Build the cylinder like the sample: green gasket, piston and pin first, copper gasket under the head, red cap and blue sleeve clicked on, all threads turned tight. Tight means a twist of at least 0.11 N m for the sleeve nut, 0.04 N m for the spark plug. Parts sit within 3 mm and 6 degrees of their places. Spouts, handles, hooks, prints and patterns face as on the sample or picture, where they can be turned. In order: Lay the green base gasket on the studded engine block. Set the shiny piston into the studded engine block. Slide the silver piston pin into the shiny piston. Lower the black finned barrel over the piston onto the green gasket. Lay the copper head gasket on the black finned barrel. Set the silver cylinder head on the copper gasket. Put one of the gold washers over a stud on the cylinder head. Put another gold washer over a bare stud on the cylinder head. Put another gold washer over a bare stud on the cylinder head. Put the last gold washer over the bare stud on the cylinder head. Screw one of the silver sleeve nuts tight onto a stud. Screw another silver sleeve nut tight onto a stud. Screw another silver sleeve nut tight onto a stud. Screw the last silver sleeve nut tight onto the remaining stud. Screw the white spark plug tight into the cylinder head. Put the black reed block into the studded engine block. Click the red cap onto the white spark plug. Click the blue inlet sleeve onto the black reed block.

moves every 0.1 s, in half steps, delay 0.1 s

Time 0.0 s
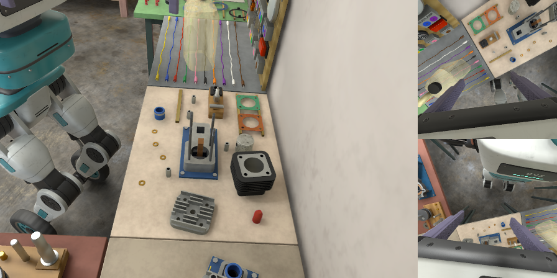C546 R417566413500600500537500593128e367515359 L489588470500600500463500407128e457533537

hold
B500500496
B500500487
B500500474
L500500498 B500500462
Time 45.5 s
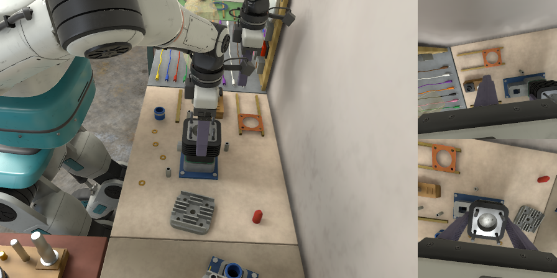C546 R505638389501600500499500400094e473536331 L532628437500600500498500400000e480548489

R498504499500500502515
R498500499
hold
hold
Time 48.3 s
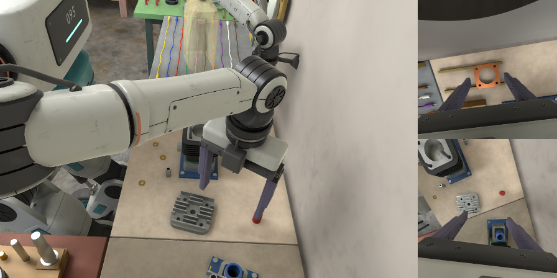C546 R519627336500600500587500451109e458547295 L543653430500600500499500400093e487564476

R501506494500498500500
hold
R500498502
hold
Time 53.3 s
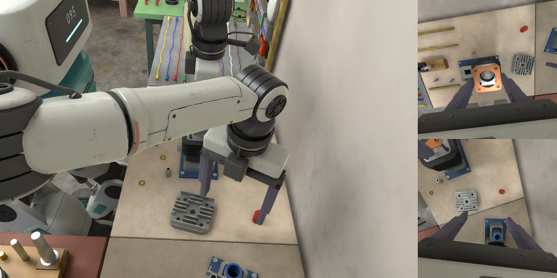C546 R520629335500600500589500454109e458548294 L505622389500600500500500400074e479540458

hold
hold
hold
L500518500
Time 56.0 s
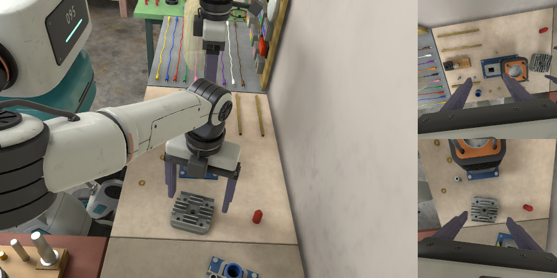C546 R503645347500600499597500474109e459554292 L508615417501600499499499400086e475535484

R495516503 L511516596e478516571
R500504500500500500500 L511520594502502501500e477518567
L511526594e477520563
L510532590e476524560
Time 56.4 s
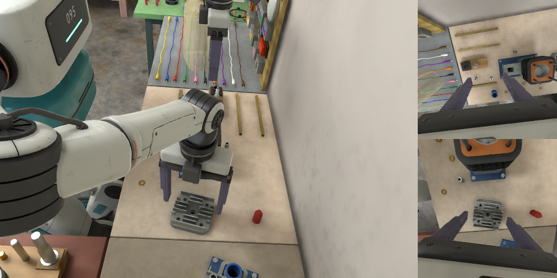C546 R502649349500600500597500477109e460555292 L511618438500600499498499400086e470539501

L508536584e476526553
R500498500 L509534568e481522540
L507530544
L503522522
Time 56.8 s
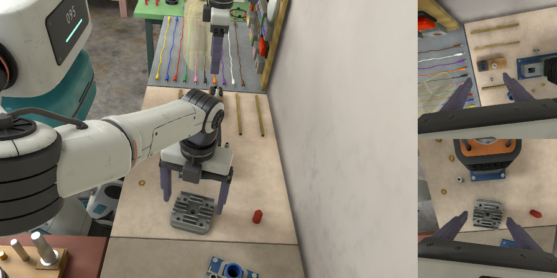C546 R502649349500600500597500477109e460556292 L513626457500600500498500400086e465544513

L500510508
hold
L500500500
hold
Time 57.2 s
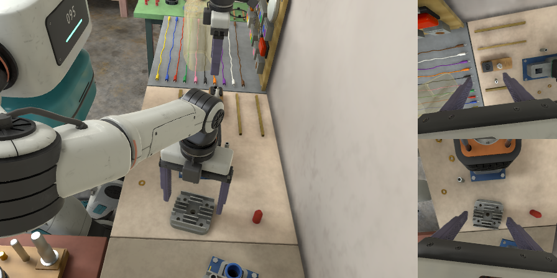C546 R502649348500600500597500477109e460555292 L513629460500600500498500400086e464546515

R500508500
R502520500
R502530500
R500538500
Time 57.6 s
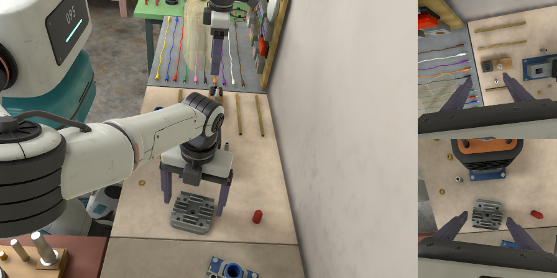C546 R502652348500600500597500477109e460556292 L513629460500600500498500400086e464546515

R500536500
R500528500
R502518500e503520497
Re501520496
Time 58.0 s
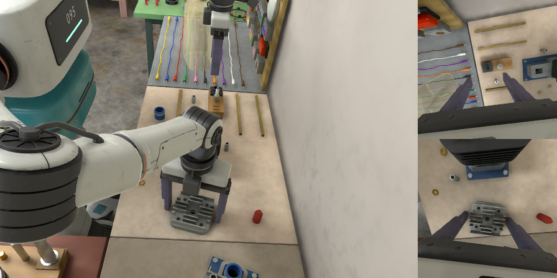C546 R502659349500600500597500477109e462560293 L513629460500600500498500400086e464546514

R500502500 L500500500
hold
R500500500
R500500500500500500469
hold
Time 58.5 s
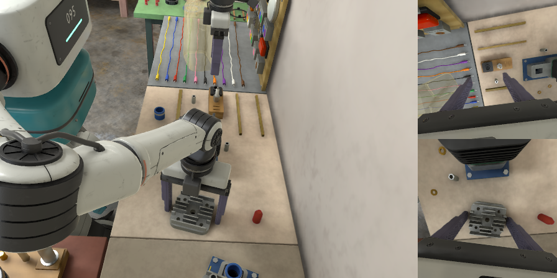C546 R502660348500600500597500477109e462562292 L513629460500600500498500400086e464546514

hold
hold
hold
hold
R500476500
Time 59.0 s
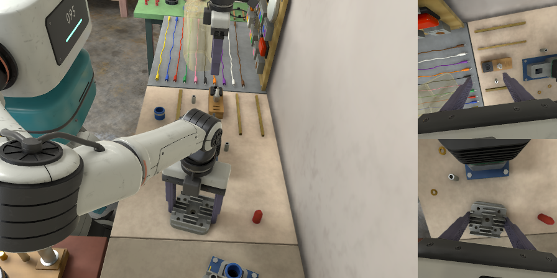C546 R502660348500600500597500477090e462562292 L513629460500600500498500400086e464546514

R500452502
R502426510500498500500
R500408516500496500500
R500398527500496500500
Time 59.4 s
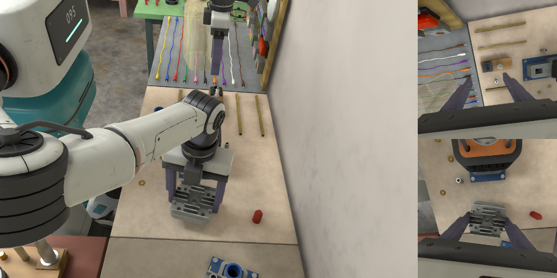C546 R502648350500600500597500478090e460559292 L513629460500600500498500400086e464546514

R503400536500494500500
R504406549500492500500
R504412557500492500500e517454543
R504422567500490500500e521454552
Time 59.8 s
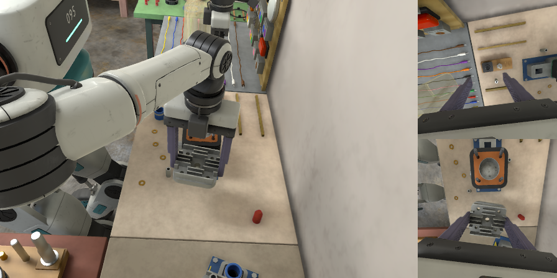C546 R503626359500600500598500483090e461550296 L513629460500600500498500400086e464546514

R505430577500488500500
R505446587500486500500
R506466591500484498500
R506496581500486498500
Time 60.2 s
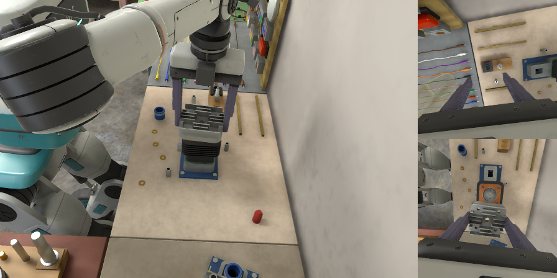C546 R504613377500600500600500493090e467541309 L513629460500600500498500400086e464546514

R506524565502490500500
R503538538502494500500e518510531
R501540514e509510512
R501524504e504508501
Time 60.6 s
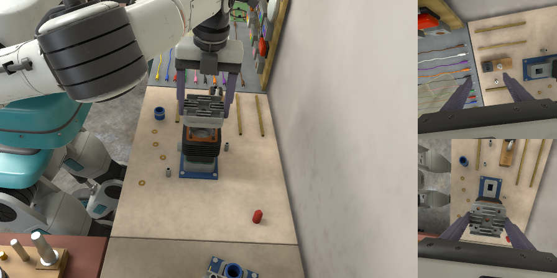C546 R505618389500600500600500499090e473542321 L513629460500600500498500400086e464546514

hold
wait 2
R500500498
R498504500
R498506500
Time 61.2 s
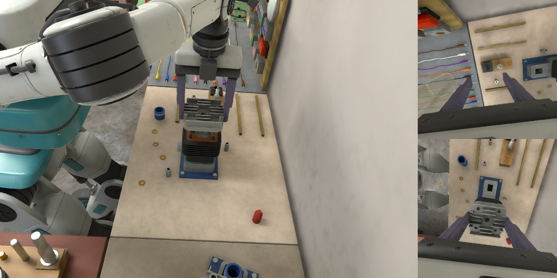C546 R505620389500600500600500499090e474543321 L513629460500600500498500400086e464546514

R500506500
R500506500
R500506500
hold
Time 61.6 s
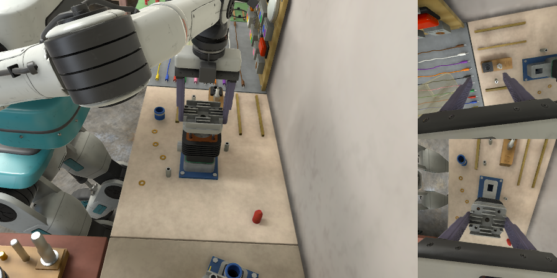C546 R505622389500600500600500499090e474544321 L513629460500600500498500400086e464546515

hold
hold
R500516500
R500532500
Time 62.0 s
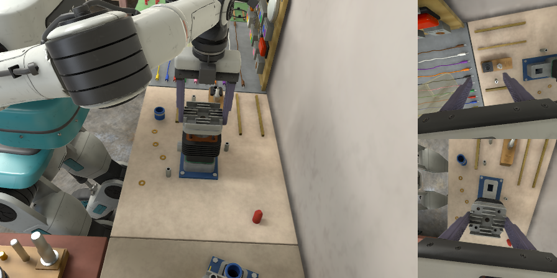C546 R505623389500600500600500499090e474544321 L513629460500600500498500400086e464546515

R500534500
R500524500
R498512500
hold
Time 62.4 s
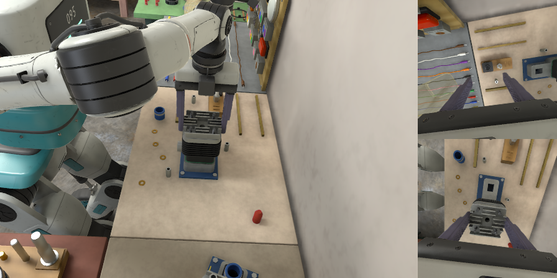C546 R505630389500600500600500499090e476547321 L513629460500600500498500400086e464546515

hold
R500500500500500500514
hold
hold
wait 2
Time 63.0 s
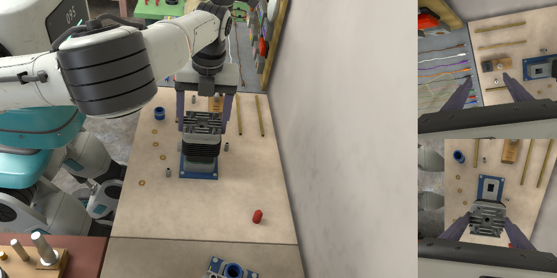C546 R505630389500600500600500499098e476547321 L513629460500600500498500400086e464546514

hold
R500492500
R500474500
R492452502500498500500
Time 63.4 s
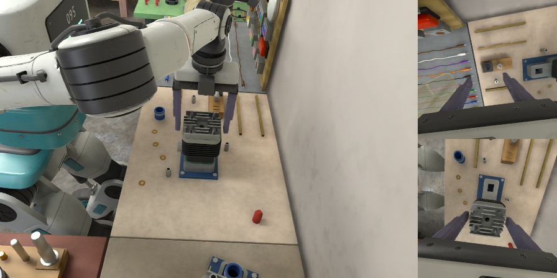C546 R505629389500600500600500499104e476547321 L513629460500600500498500400086e464546514

R476434510500494500500
R455434519500488500460e483460506
R431452531500484500460e484464512
R417482539500480500460e492476518
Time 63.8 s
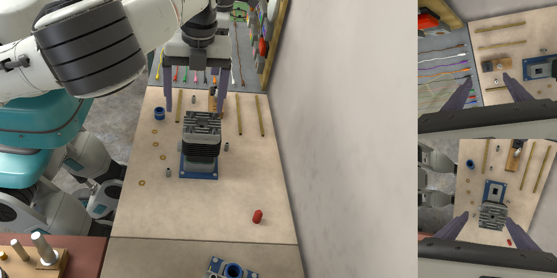C546 R497615392501600500600499506102e473541321 L513629460500600500498500400086e464546514

R415516538499478502460e502490524
R420542534500480502463
R433568529500484502500
R454584522500490502500
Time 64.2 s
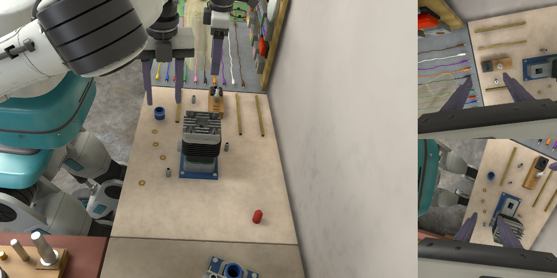C546 R479621401501600500598499521045e473538326 L513629460500600500498500400086e464546514

R472596513500494502500
R485600508e525538527
R495598503502498500500e523540525
R500588500e519540520
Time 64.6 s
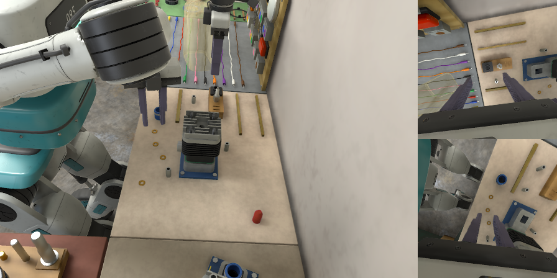C546 R474642403500600499597500525033e478545334 L513629460500600500498500400086e464546514

R500566498
R500542500
R502518500
hold
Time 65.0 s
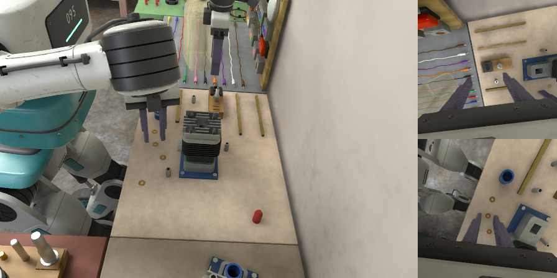C546 R473655403500600500597500526033e482552337 L513629460500600500498500400086e464546514

hold
hold
R502512501
R502524501
R500526502
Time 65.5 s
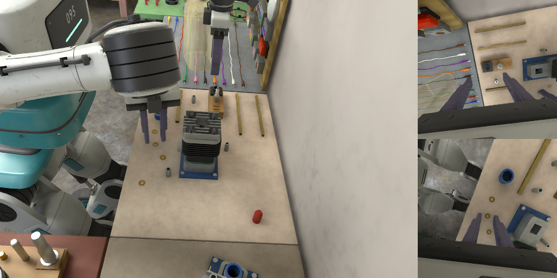C546 R474656403500600500597500526033e482553337 L513629460500600500498500400086e464546514

R500520500
R500510500
R500504500
hold
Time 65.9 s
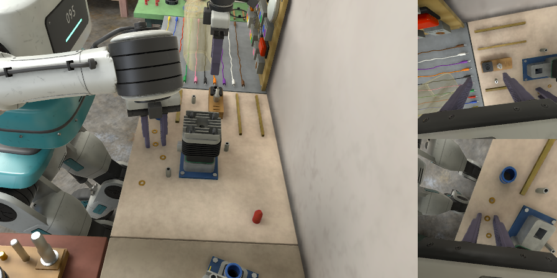C546 R474660403500600500597500526033e483556339 L513629460500600500498500400086e464546515

hold
R500502500500500500474
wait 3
R500500500
hold
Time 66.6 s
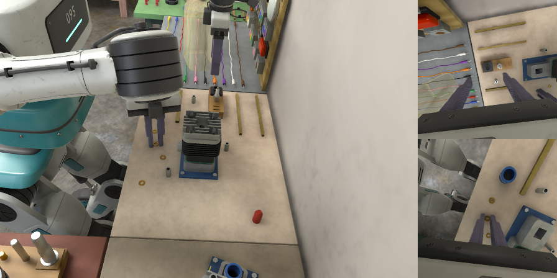C546 R474660403500600500597500526016e483556338 L513629460500600500498500400086e464546515

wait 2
R500482500
R500460500
R503436497
R506420499
